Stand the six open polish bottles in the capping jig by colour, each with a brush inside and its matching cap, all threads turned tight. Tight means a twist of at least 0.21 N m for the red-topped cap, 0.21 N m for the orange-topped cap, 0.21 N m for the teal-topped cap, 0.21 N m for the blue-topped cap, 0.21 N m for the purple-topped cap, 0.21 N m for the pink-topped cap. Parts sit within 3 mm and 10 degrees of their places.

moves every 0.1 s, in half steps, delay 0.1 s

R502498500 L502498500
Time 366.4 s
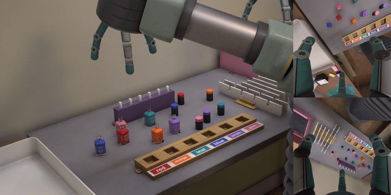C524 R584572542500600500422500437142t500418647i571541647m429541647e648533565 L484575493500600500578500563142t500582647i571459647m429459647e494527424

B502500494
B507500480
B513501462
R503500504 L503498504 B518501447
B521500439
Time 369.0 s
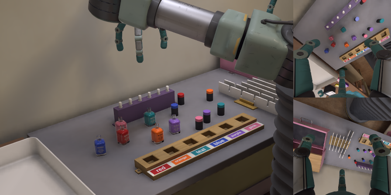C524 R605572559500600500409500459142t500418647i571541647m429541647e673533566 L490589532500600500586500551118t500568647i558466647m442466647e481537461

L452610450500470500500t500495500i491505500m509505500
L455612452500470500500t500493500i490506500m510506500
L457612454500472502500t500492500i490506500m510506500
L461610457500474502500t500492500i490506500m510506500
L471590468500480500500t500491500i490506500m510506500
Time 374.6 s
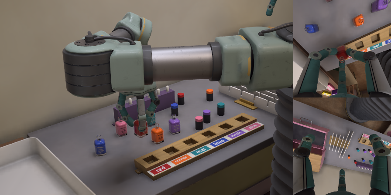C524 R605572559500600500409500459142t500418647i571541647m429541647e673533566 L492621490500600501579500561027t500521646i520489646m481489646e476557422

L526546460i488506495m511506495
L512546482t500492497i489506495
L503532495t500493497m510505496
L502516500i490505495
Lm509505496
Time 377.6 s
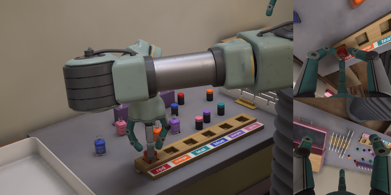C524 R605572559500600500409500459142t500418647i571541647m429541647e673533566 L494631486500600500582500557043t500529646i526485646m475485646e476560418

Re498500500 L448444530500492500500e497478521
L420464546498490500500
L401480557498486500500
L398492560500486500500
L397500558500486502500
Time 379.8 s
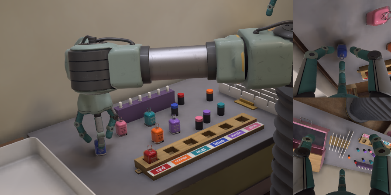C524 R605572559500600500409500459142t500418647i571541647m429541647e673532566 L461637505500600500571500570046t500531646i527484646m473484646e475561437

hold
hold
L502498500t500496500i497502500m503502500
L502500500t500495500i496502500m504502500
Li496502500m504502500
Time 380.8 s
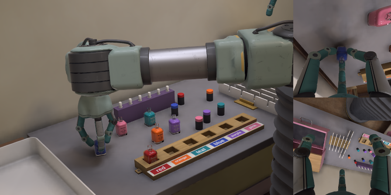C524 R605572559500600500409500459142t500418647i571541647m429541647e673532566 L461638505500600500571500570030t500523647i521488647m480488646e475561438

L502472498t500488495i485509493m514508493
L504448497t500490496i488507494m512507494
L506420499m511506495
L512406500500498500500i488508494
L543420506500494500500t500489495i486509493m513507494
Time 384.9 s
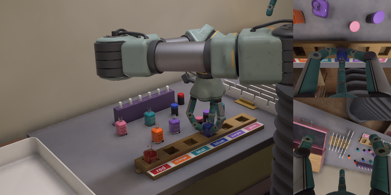C524 R605572559500600500409500459142t500418647i571541647m429541647e673532566 L535636515500600500542500591027t500522646i520489646m482489645e482567470

L502506498
hold
Lt500488495i486510492m513508494
Lt500487494i484511491m514509493
L502498500500498500500t500486494m515509493
hold
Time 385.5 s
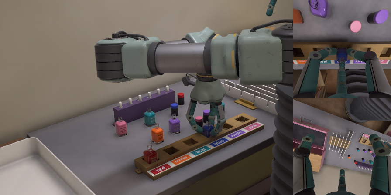C524 R605572559500600500409500459142t500418647i571541647m429541647e673532566 L535637514500600500542500591027t500521646i519489645m482490645e482568470

hold
Lt500490496i488509494m511507495
L502496498t500497498i496503498m504502498
Lt500501500i501500500m499500500
L502492498t500502500i502499500m498499500
L502476498t500503500i502498500m497498500
L500454500t500504500i503498500m497498500
L493436505500504500500t500506500i505497500m494497500
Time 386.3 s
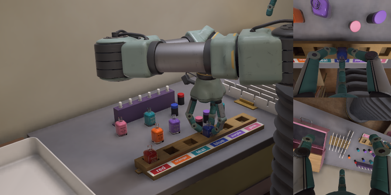C524 R605572559500600500409500459142t500418647i571541647m429541647e673532566 L535634514500600500541500591035t500526646i522487646m479488646e482566470

L480428513500508500500m495497501
L452442531500518500500t500503501i503498501
L426464547500526500500
L408488560500530500500t500501500m499499500
L408504558500530502500
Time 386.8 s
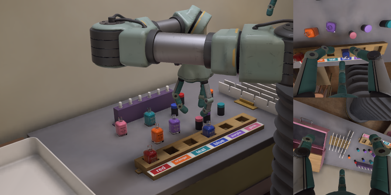C524 R605572559500600500409500459142t500418647i571541647m429541647e673532566 L524623522501600500554500584046t500531647i527484647m474485647e481558467

L426516545500524502500
L454522529500516502500
L480516513
hold
hold
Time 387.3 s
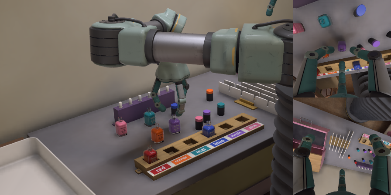C524 R605572559500600500409500459142t500418647i571541647m429541647e673532566 L513627529500600500563500578046t500531646i527484647m473484647e481558467

L502498498
hold
hold
L502508500
L502522500500502500500
L502542498
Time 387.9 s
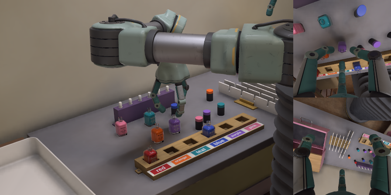C524 R605572559500600500409500459142t500418647i571541647m429541647e673532566 L513629529500600500563500578046t500531646i527484647m473484647e481559468

L502554498
L502546498
L502526500
L502508500
hold
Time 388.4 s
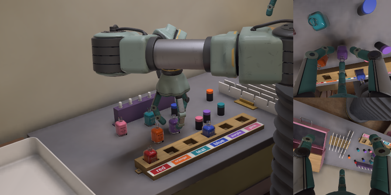C524 R605572559500600500409500459142t500418647i571541647m429541647e673532566 L513638529500600500564500577046t500531646i527484647m473484647e481564468

hold
hold
Lt500492500i495503500m504503500
L502500498t500491500
Lt500496500i495503500m504503500
Lt500497500i495503500m504502500
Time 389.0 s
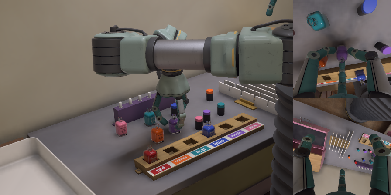C524 R605572559500600500409500459142t500418647i571541647m429541647e673532566 L513638529500600500564500577035t500524646i523487647m477487647e481564468

Lt500500501i499501500m502501500
Lt500490497i488507495m512506495
Lt500484493i480512489m519511490
L502492500t500490496i488508494m510506495
L502472500t500493497i490506495m507504497
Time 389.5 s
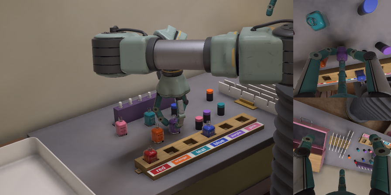C524 R605572559500600500409500459142t500418647i571541647m429541647e673532566 L513638529500600500564500577027t500521646i519488646m482490645e481564468

L502446500t500492497i490507495m508504497
L502416498
L508400497t500492496m508505496
L535410493500492500500t500491496m509505496
L571436487500486500500i489508494m510506495
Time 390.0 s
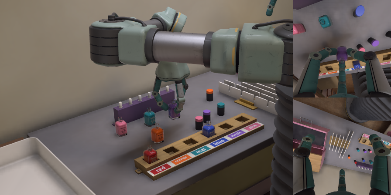C524 R605572559500600500409500459142t500418647i571541647m429541647e673532566 L514622529500600500563500578028t500522646i519488646m481489645e481555467

L603466485500478500500t500489495i487509493m511506494
L621484482500474500500m512506494
L629498481500472500500i486510493m512507494
L624508480500474500500t500488495i485510492m513507494
L602528481500480498500i485511492e538528565
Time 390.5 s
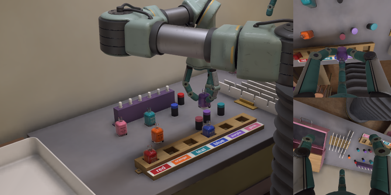C524 R605572559500600500409500459142t500418647i571541647m429541647e673532566 L540618525500600500547500588027t500521646i519489646m482489645e487556480

L573546487500486498500
L539556492
L516552496
L502534498t500490496i488509494m510506496
L500516498500500500500t500492497i491507495m507504497
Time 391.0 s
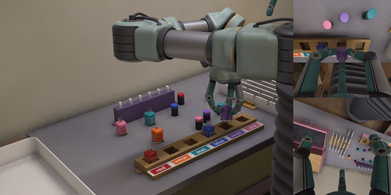C524 R605573559500600500409500459142t500418647i571541647m429541647e673532566 L549629524500600500541500591027t500522646i519489646m482489645e491564486

hold
L502500498
hold
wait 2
L500500500
L498506500500502500500
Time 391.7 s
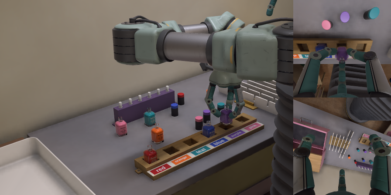C524 R606572559500600500409500459142t500418647i571541647m429541647e673532566 L549630524500600500541500591028t500522646i519489646m481489645e491564486

L498514500
L500520498
L502524498
L502524498
L502520498
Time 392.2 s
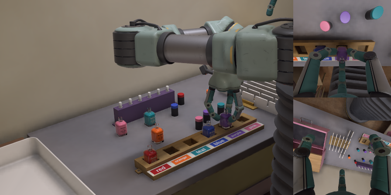C524 R606572559500600500409500459142t500418647i571541647m429541647e673532566 L549635524500600500542500591028t500522646i519489646m481489645e491567486

L502512498t500490496i489509495m509506496
L502504498t500488495i487510494m511507495
Lt500487494i486511492m512507494
hold
Li487510493
Lm511507495
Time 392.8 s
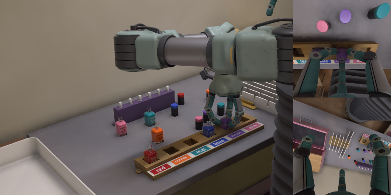C524 R606572559500600500409500459142t500418647i571541647m429541647e673532566 L549637524500600500542500591027t500521646i519489646m482489645e491569486

Lt500491496i490508495m509505496
Lt500497499i496503499m503502499
Lt500501500i501500500m499500500
L500496500t500502500i502499500m498499500
L500492500t500503500i503499500m497498500
L500474498t500504500i503498500m497498500
L500452498t500506500i505497500m495497501
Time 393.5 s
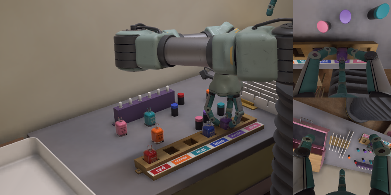C524 R606572559500600500409500459142t500418647i571541647m429541647e673532566 L549637524500600500542500591033t500524646i522488646m480488645e491568486

L496430501t500505500m495497501
L486422504
L454436515500498500500t500502500
L421456528500496500500
L394476536500494500500m499499500
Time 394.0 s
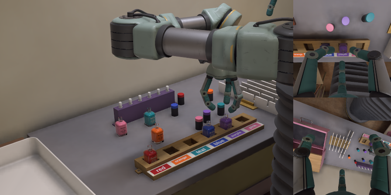C524 R606572559500600500409500459142t500418647i571541647m429541647e673532566 L544623526500600500542500591045t500531646i527485646m474485646e488558482

L385486539
L383492540500494500500
L385496539500494502500
L385500539500494502500
L385504541500496502500
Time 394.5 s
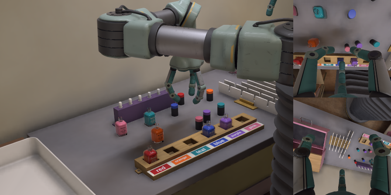C524 R605572559500600500409500459142t500418647i571541647m429541647e673532566 L518621535501600500538500593046t500531646i527485647m473484646e483555474

L388510539500496500500
L398516535502496502500
L427526525
L462530514
L488522504500500502500
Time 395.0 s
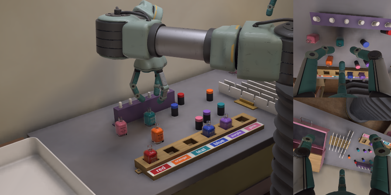C524 R605572559500600500409500459142t500418647i571541647m429541647e673532566 L496625543501600500535500594046t500531646i527485647m473484646e483557474

hold
L502500498
hold
hold
L504508497
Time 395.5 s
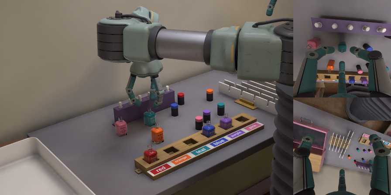C524 R605572559500600500409500459142t500418647i571541647m429541647e673532566 L495627543500600500535500594046t500531646i527485647m473484646e484558474

L504522499500498500500
L504542499
L504554499
L504546497
L502526498
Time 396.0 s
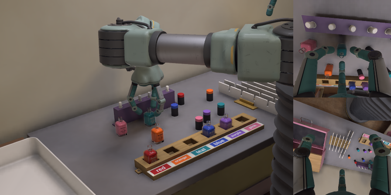C524 R605572559500600500409500459142t500418647i571541647m429541647e673532566 L495635544500600500534500594046t500531646i527485647m473484646e484562475

L500508498
hold
L502498498
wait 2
Lt500492500i496502500m504503500
L502498500t500490500
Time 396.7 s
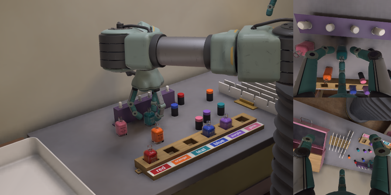C524 R605572559500600500409500459142t500418647i571541647m429541647e673532566 L495638543500600500534500594044t500530646i526485646m474485646e484564475

Lt500496500i496502500
L502500498t500497500i496502500m504502500
L502498498i496502500m504502500
Lt500499500i499500500m501500500
Lt500492496i489506495m510506495
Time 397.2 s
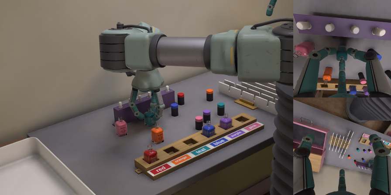C524 R605572559500600500409500459142t500418647i571541647m429541647e673532566 L495638543500600500534500594032t500523647i521487647m479488646e484564475

L502492498t500488495i485510493m514508493
L502472498t500492497i490507495m509505496
L502444498t500491497i489508495m510506496
L502410500t500489495i487509493m512507494
L505390495t500487495i485511492m514508493
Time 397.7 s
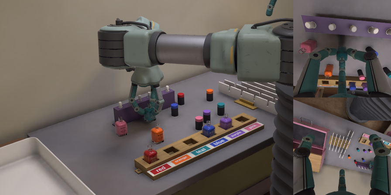C524 R605572559500600500409500459142t500418647i571541647m429541647e673532566 L495630543500600500534500594027t500522646i519488646m482490645e484560474

L522400472500502500500t500486494i484511491m515508492
L540428445500504500500t500485493i482512490m516509491
L558460417
L570476401500506500500i483513490
L577488392500506498500t500486494m515509492
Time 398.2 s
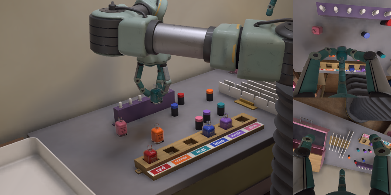C524 R605572559500600500409500459142t500418647i571541647m429541647e673532566 L504615531500600501536500593027t500521646i519488646m482490645e480552464

L579496389498508498500
L579506389498506498500
L575516394498506500500
L558538417
L539558448
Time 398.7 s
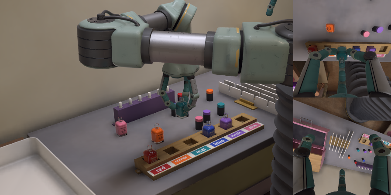C524 R605572559500600500409500459142t500418647i571541647m429541647e673532566 L520618508499600501541500591027t500521646i519489646m482490645e477554453

L519566475i484512491m514508493
L509560491
L504538497t500488494i486511492m512507494
L502518500t500491496i490509494m508505496
hold
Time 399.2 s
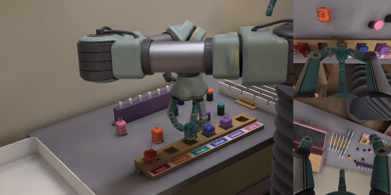C524 R605573559500600500409500459142t500418647i571541647m429541647e673532566 L522630505500600500541500591027t500522646i520489646m482489645e476561453

Lt500490496i488509494m509506496
L502498498t500489495i487510493
Lm510507495
hold
hold
L502500502500502500500
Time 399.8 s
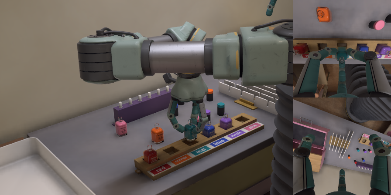C524 R605572559500600500409500459142t500418647i571541647m429541647e673532566 L522630504500600500541500591027t500522646i520489646m482490645e476561452

L500506502500504500500
L502514502
L502520500
L502522500
L502522498
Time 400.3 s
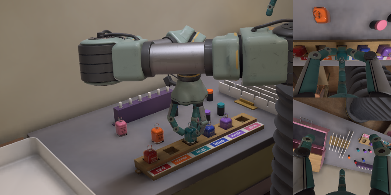C524 R605572559500600500409500459142t500418647i571541647m429541647e673532566 L522634505500600500543500591027t500522646i520489646m482490645e477563453

L502518498t500487494i485512492m512508494
L502512498t500485493i483513490m514509492
L502506500t500483492i481514489m516511491
Lm516510491
hold
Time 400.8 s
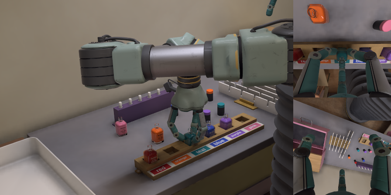C524 R605572559500600500409500459142t500418647i571541647m429541647e673532566 L522637505500600500543500591027t500521646i520489646m482490645e477565453

Lt500484492m515510492
hold
Lt500488494i486511492m512508494
Lt500496499i495504498m504503499
L502496498t500501500i501500500m499500500
Lt500502500i502499500m498499500
L502494500t500503500i502499500m497498500
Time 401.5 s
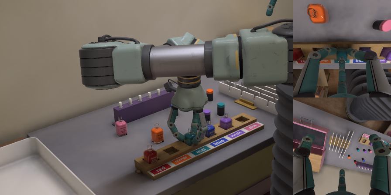C524 R605572559500600500409500459142t500418647i571541647m429541647e673532566 L522637505500600500543500591031t500524646i521488646m481489645e477565453

L502476500t500504500i503498500m497498500
L500456500t500506500i505497500m495497500
L494436503m495497501
L483430509
L455442525t500502501i501499501m497498501
